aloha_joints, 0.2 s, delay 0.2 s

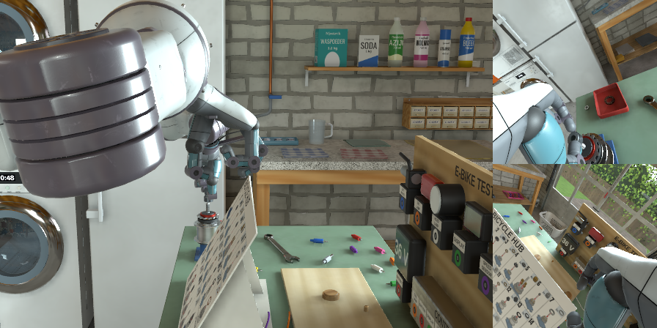R joints 114 54 -84 137 -114 84 -107, 541 -101 350, 0 -1 -100, 98 20 -1, 25, tips 24 26 133, 25 90 135, 9 54 93. L joints 89 68 -82 114 57 -115 139, 582 467 163, -1 0 -100, 13 -99 -1, 8, tips 25 -37 134, 27 -75 136, 9 -55 79. Torso joints 519. Base. Camera 389 -1052 584, 19 96 -21, 98 -19 1
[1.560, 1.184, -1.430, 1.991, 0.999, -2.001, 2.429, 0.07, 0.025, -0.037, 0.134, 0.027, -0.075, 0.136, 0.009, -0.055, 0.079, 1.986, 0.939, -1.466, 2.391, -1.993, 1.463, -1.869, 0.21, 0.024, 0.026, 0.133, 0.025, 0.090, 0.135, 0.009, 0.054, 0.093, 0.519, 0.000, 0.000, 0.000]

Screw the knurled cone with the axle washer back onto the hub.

[1.550, 1.181, -1.433, 1.988, 0.992, -1.993, 2.433, 0.00, 0.025, -0.048, 0.129, 0.029, -0.064, 0.130, 0.009, -0.055, 0.079, 1.986, 0.939, -1.466, 2.391, -1.993, 1.463, -1.869, 0.21, 0.024, 0.026, 0.133, 0.025, 0.089, 0.136, 0.009, 0.054, 0.093, 0.519, 0.000, 0.000, 0.000]
